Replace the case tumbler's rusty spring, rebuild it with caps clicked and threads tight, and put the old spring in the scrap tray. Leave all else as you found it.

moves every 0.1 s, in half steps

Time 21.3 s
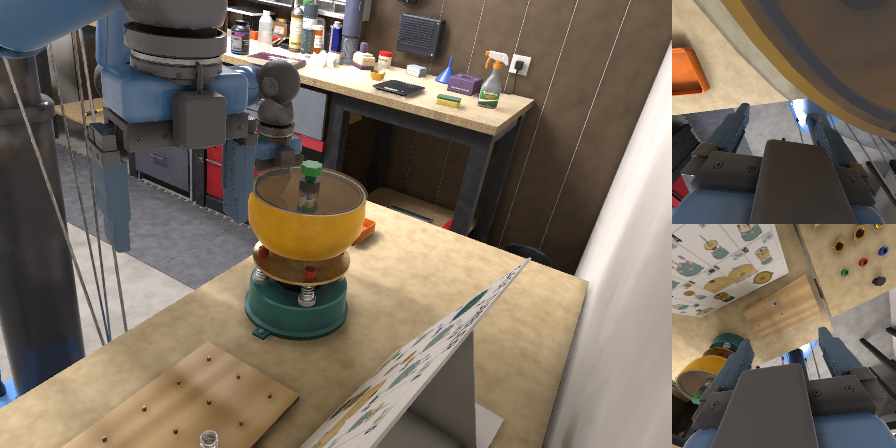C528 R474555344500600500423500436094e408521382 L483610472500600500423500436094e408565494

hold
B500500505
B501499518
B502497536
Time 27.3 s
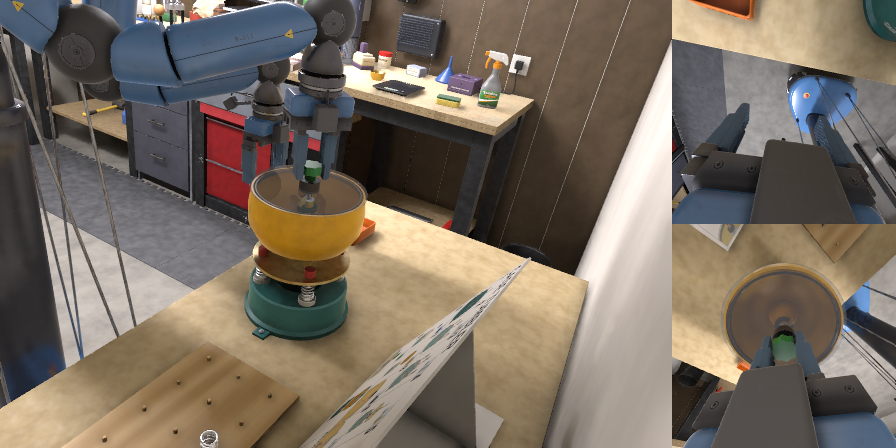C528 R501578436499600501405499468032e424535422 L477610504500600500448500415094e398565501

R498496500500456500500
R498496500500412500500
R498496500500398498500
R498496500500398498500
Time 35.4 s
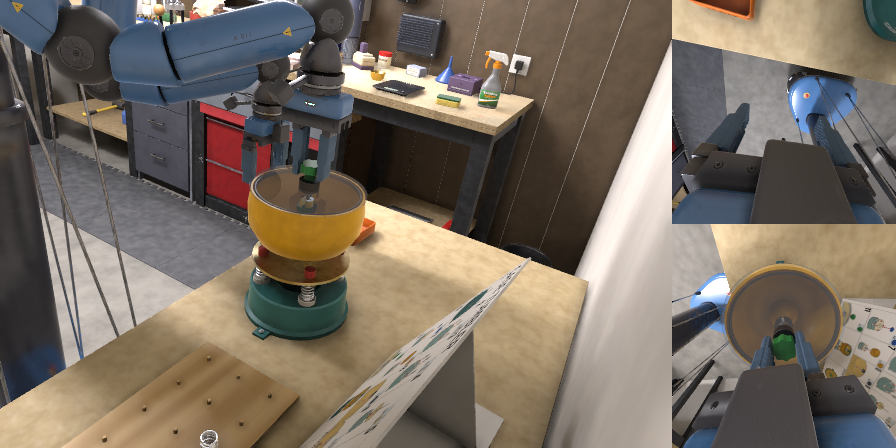C528 R501578436500600500590499457032e424536422 L477610504500600500448500415094e398565501

R498498500500390500500
R498498498500390500500
R498498498500390500500
R500498498500390500500
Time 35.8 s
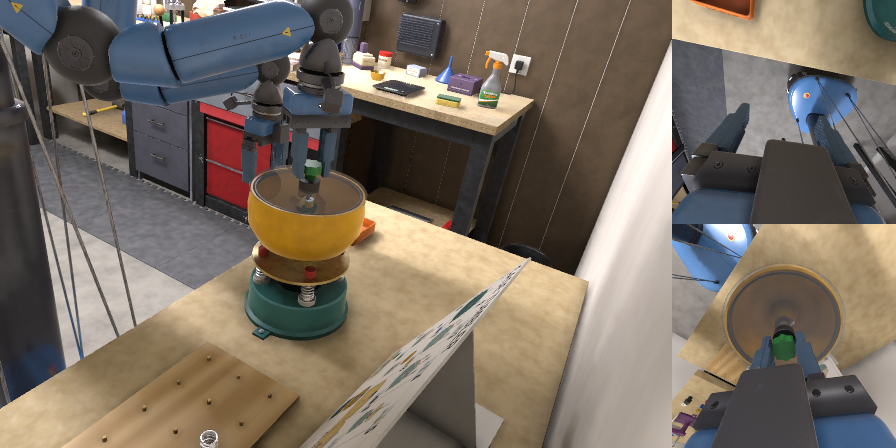C528 R501578436501600500587499549032e424536422 L476610504500600500448500415094e398565501

R500498500500390500500
R500498500500390500500
R500498500500388500500
R500498500500396500510
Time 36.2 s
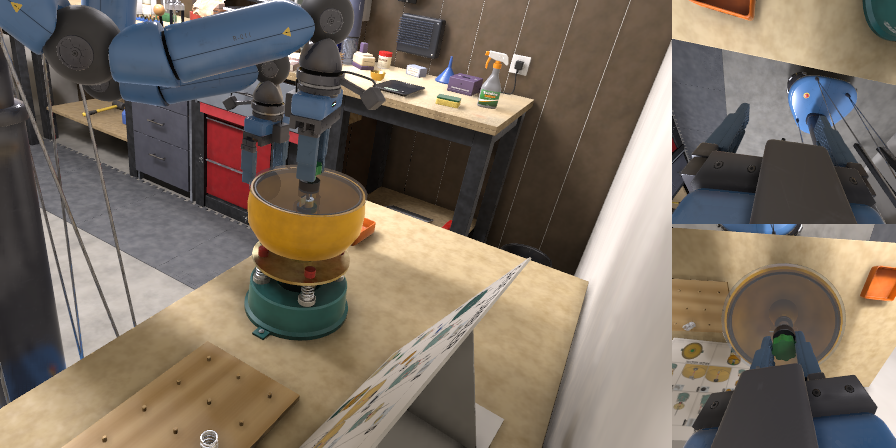C528 R501578436500600500531499595032e424536422 L476610504500600500448500415094e398565501

R500498500500436500500
hold
hold
R500500500500500500500
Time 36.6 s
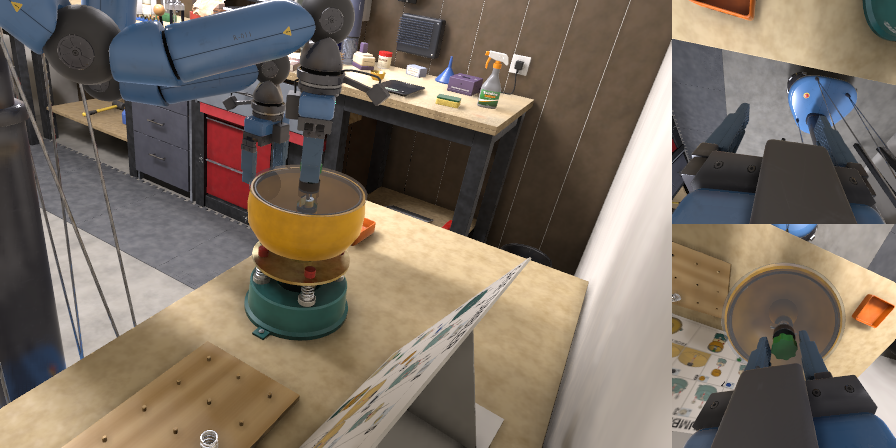C528 R501578436500600501504499600042e424536422 L476610504500600500448500415094e398565501

hold
R498500500500508500500
R498500500500548500500
R500500500500588500500
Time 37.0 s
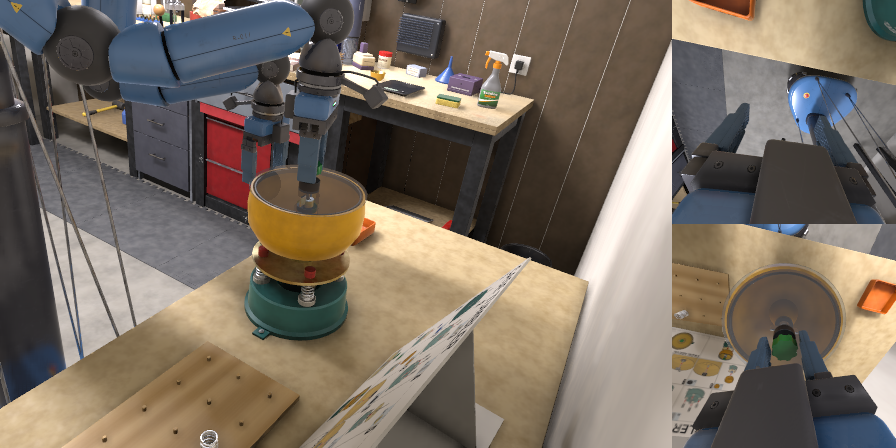C528 R501578436500600500528499596042e424536422 L476610504500600500448500415094e398565501

R500498500500606500500
R500498500500610500500
R500500500500610500500
R500500500500610500500
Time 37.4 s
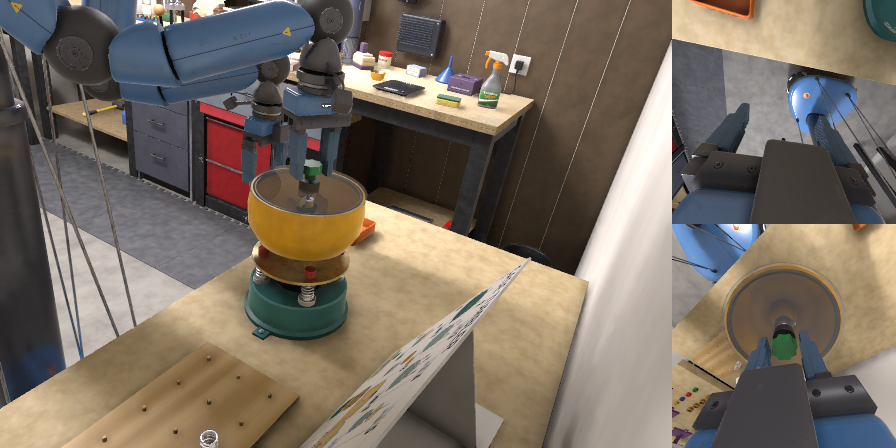C528 R501578436501600500590499543042e424536422 L476610504500600500448500415094e398565501

R498500500500610500500
R498498500500610500500
R500498500500610502500
R500498500500610500500
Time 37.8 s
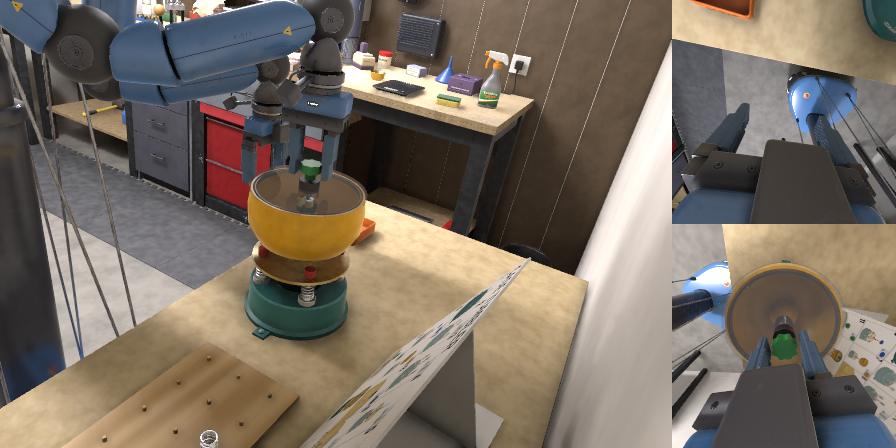C528 R501578436500600500592500461042e424536422 L476610504500600500448500415094e398565501

R500500500500610500500
R498502500500612500500
R500500500500612500500
R500500500500610500500
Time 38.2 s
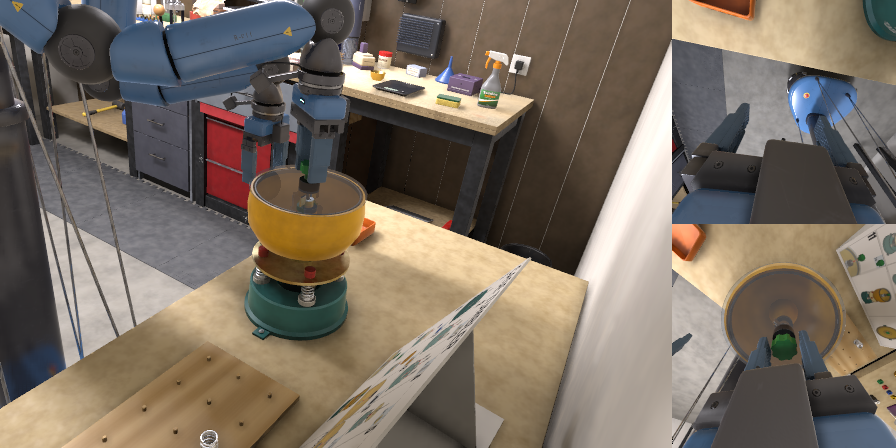C528 R501578436500600499541499409042e424536422 L476610504500600500448500415094e398565501

R500498500500610500500
R498498500500610500500
R498500500500610500500
R500500500500610500500
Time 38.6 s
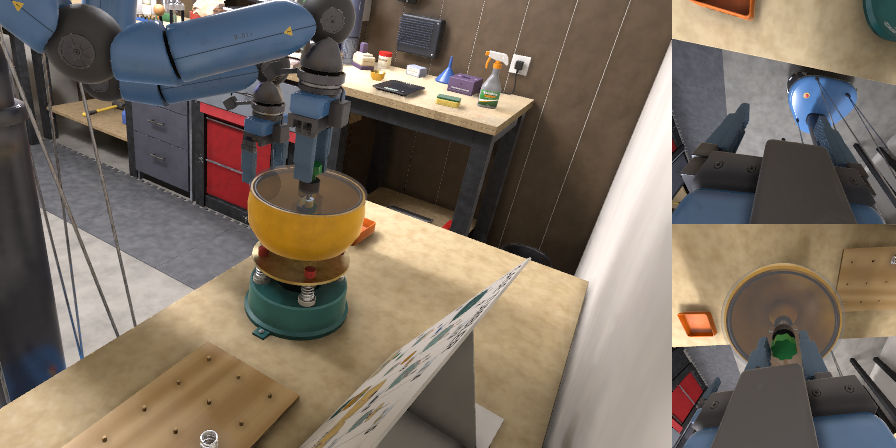C528 R501578436499600500450499413042e424535422 L476610504500600500448500415094e398565501

R500500500500610500500
R500498500500610498500
R500500500500610498500
R500500500500610500500
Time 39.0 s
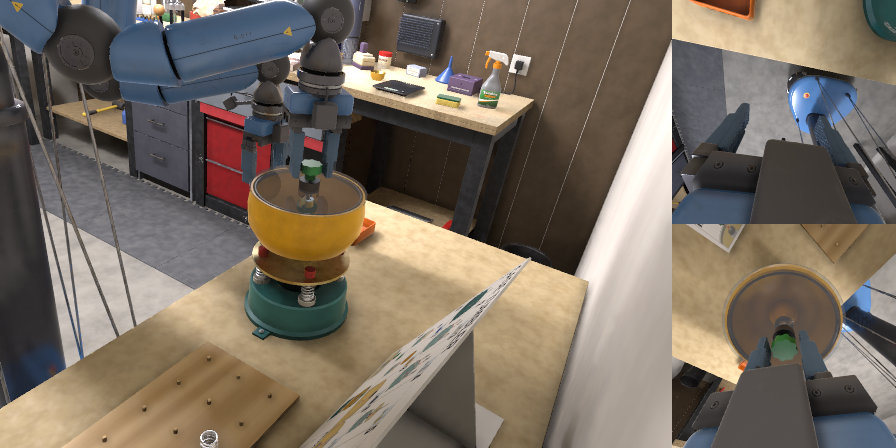C528 R501578436500600500402500480042e424536422 L476610504500600500448500415094e398565501

R500500500502610500500
R500498500500610500500
R498500500500610500500
R500500502500602500460
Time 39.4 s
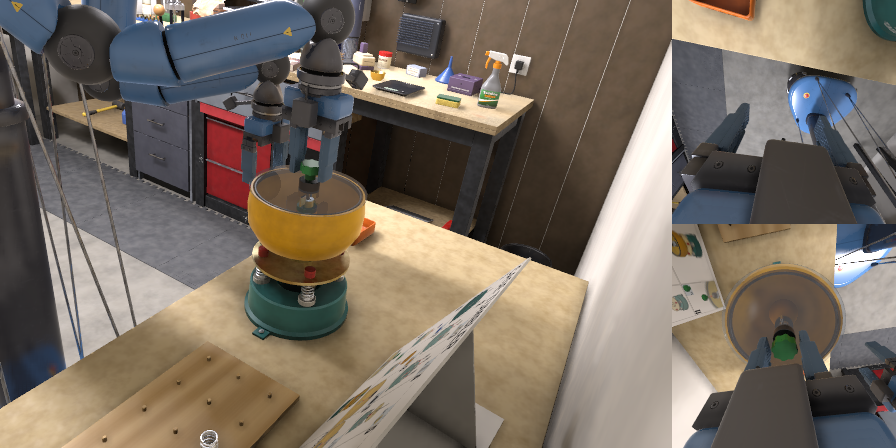C528 R501578436500600501419500559042e424536422 L476610504500600500448500415094e398565501

R500500500500564500460
R500498500500522500460
hold
R500500500500500500463
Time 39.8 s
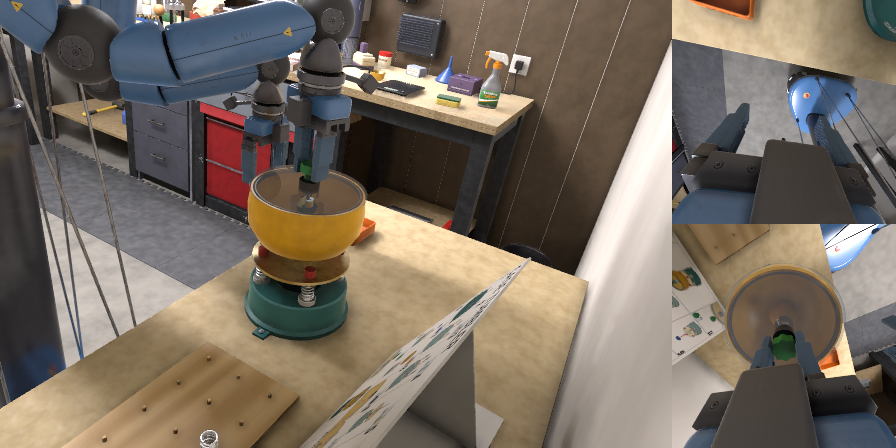C528 R501578436500600501432499573032e424536422 L476610504500600500448500415094e398565501

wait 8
R500502500
hold
hold
R500502500500452500500
R500502500500406500500
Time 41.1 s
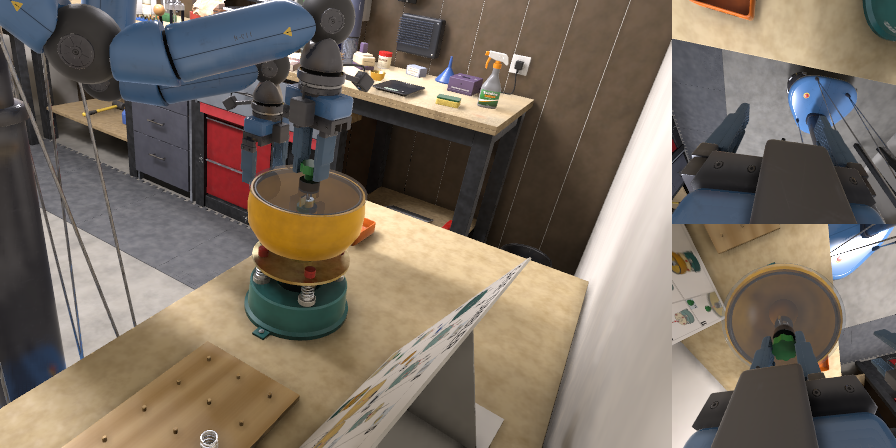C528 R501578436500600500416499555032e424535422 L476610504500600500448500415094e398565501

R500502500500390500500
R500502500500388500500
R500502500500388500500
R500502500500388500500
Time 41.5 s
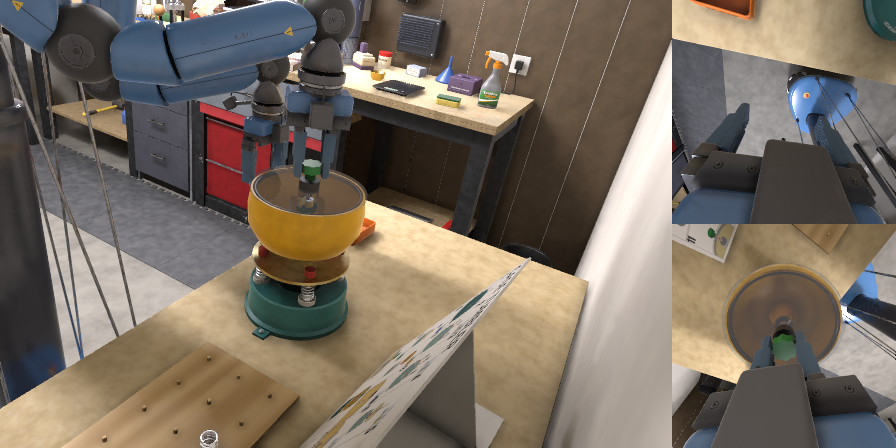C528 R501578436499600500403499474032e424535422 L476610504500600500448500415094e398565501

R500502500500388500500
R500502500500388500500
R500502500500388500500
R500502500500388500500
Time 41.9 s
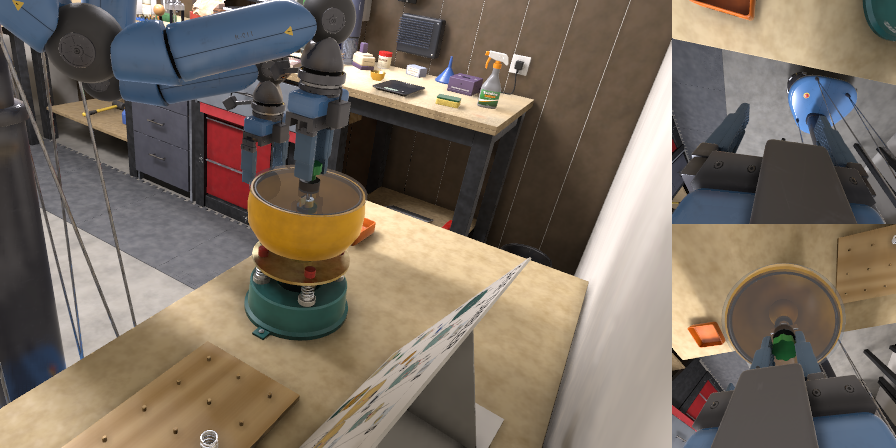C528 R501578436500600500456500410032e424535422 L476610504500600500448500415094e398565501

R500502500500388500500
R500502500500388500500
R500502500500388500500
R500502500500388500500
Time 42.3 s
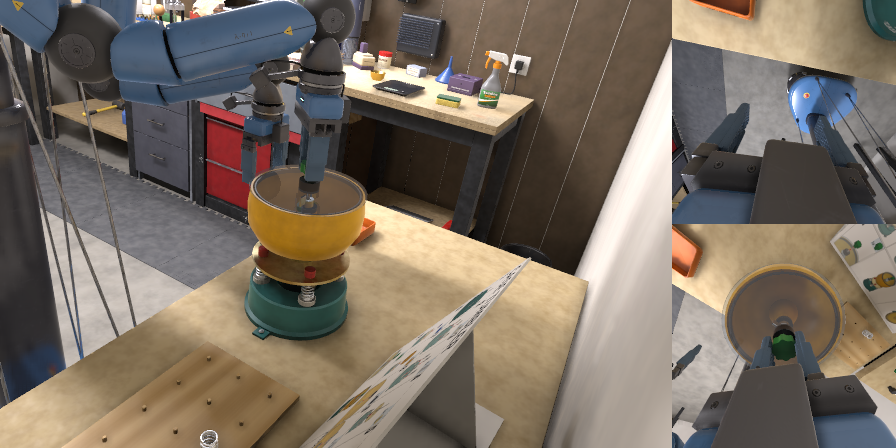C528 R501578436500600499528500404032e424535422 L476610504500600500448500415094e398565501

R500502500500388500500
R500502500500388500500
R500502500500390500500
R500502498500388500500
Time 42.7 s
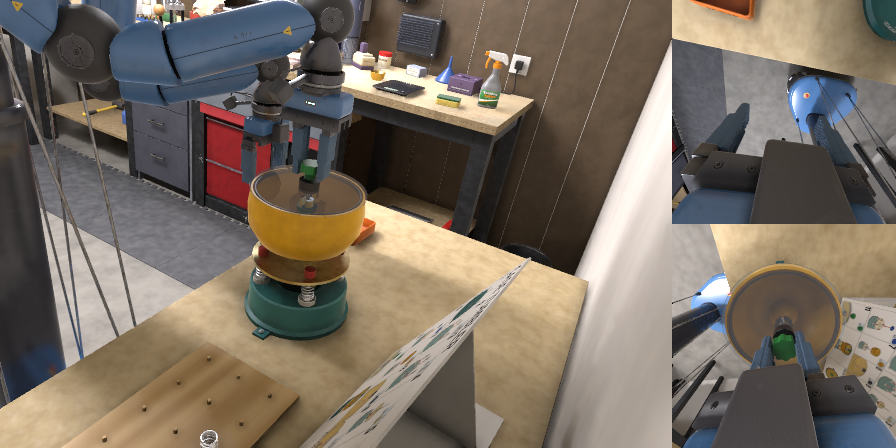C528 R501578436500600500590500457032e424535422 L476610504500600500448500415094e398565501

R500502498500388500500
R500502498500388500500
R500502498500388500500
R500502498500390500500
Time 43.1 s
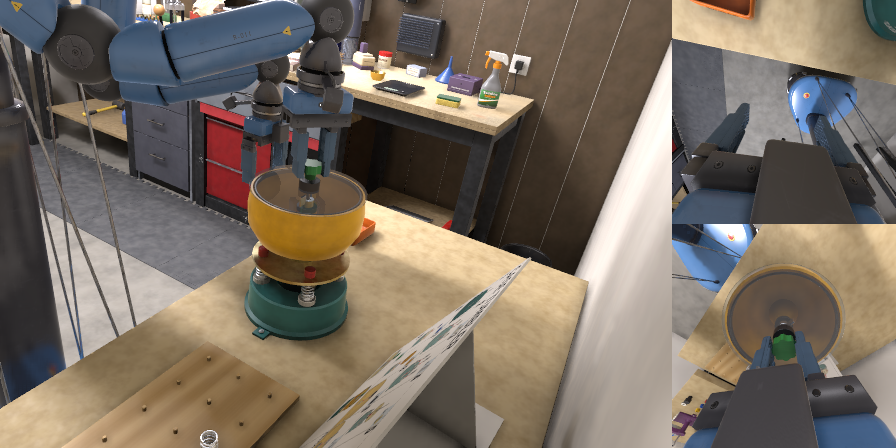C528 R501578436501600500587500549032e424536422 L476610504500600500448500415094e398565501

R500502498500390500500
R500502500500390500500
R500502500500388500500
R500502500500396500510
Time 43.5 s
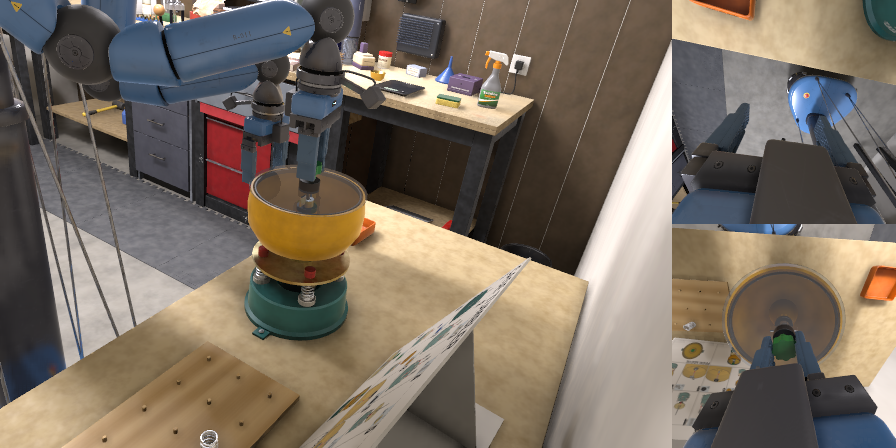C528 R501578436500600500531500595032e424536422 L476610504500600500448500415094e398565501

R500502500500436500500
R500502500500478500500
hold
R500500500500508500500
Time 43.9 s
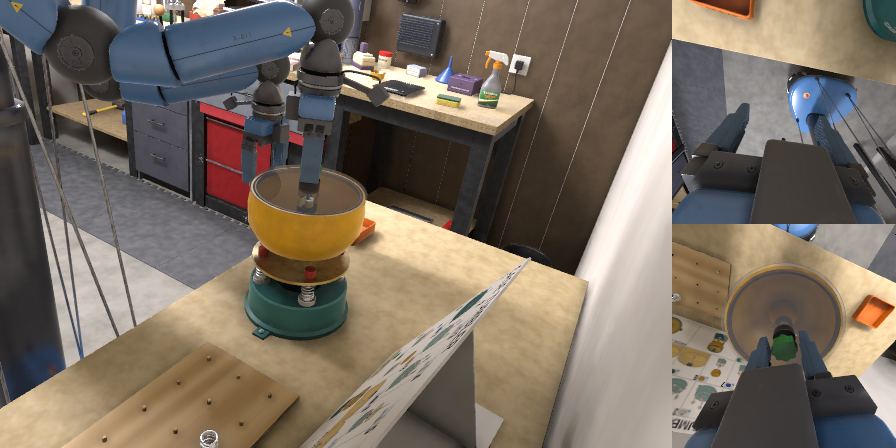C528 R501578436500600500504500600042e424536422 L476610504500600500448500415094e398565501

R500498500500548500500
R500498500500588500500
R500498500500606500500
R500500500500610500500
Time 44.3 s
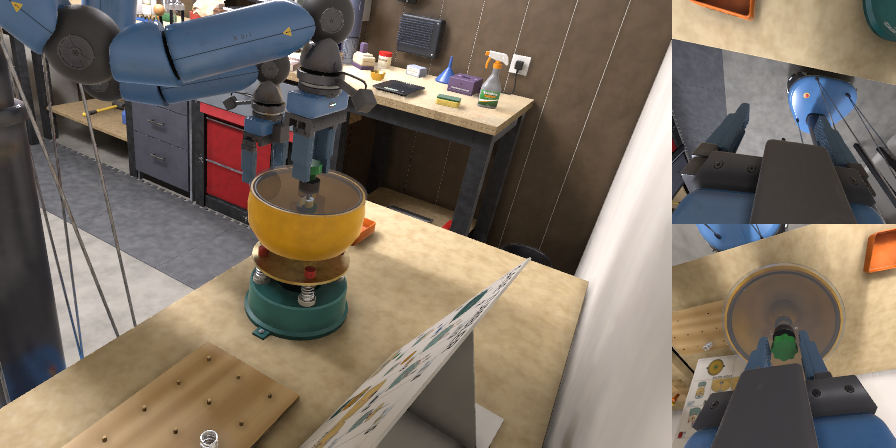C528 R501578436500600500565500576042e424536422 L476610504500600500448500415094e398565501

R500500500500610500500
R500500500500610500500
R500500500500610500500
R498500500500610500500
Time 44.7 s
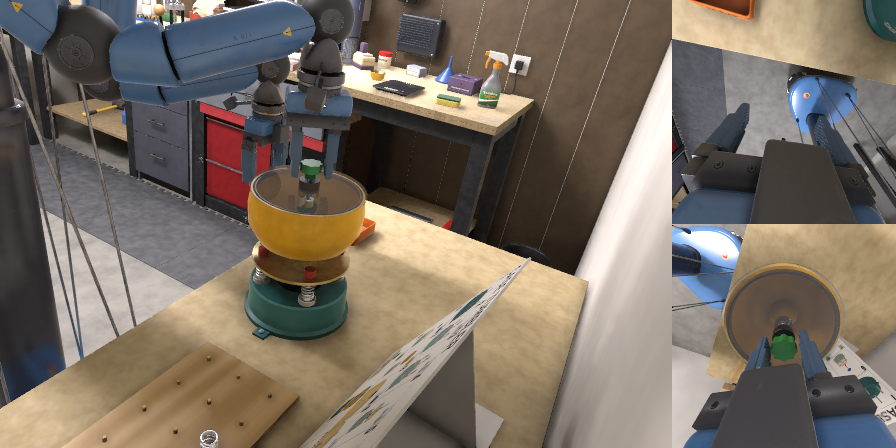C528 R501578436501600500600499502042e424536422 L476610504500600500448500415094e398565501

R498500500500610500500
R500498500500610502500
R500498500500612502500
R500500500500612500500
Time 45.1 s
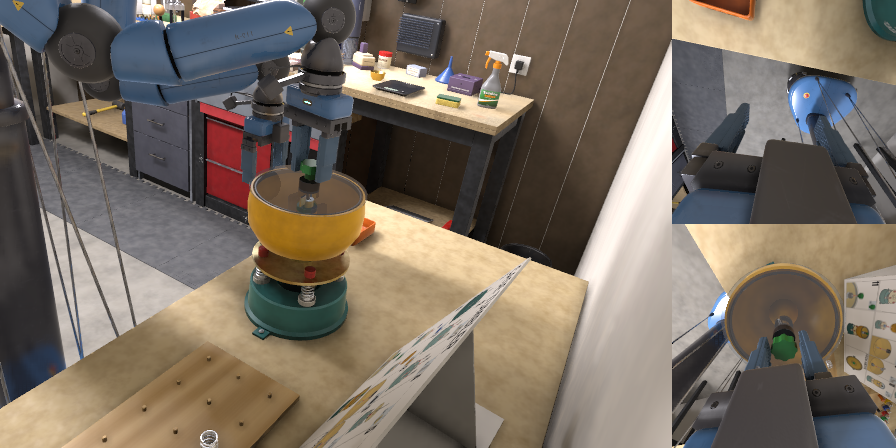C528 R501578436500600500575500434042e424535422 L476610504500600500448500415094e398565501

R500500500500610500500
R500500500500610500500
R498500500500610500500
R498500500500610500500
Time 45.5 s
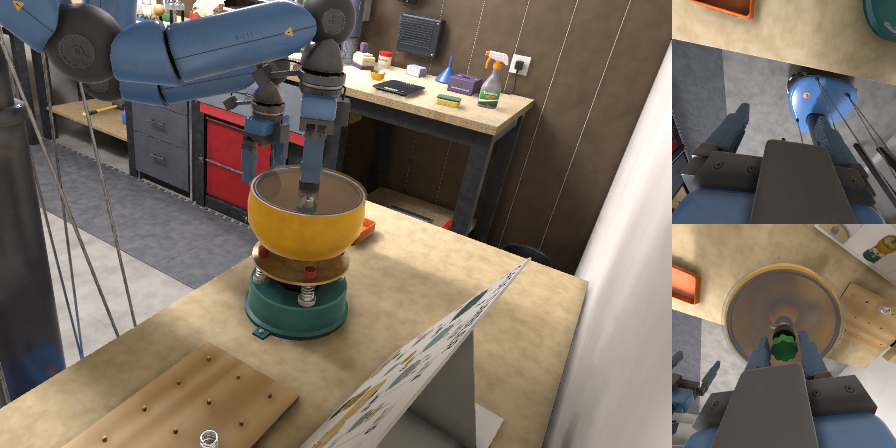C528 R501578436499600500490500401042e424535422 L476610504500600500448500415094e398565501

R500498500500610500500
R500498500500610500500
R500500500500610500500
R500500500500610500500
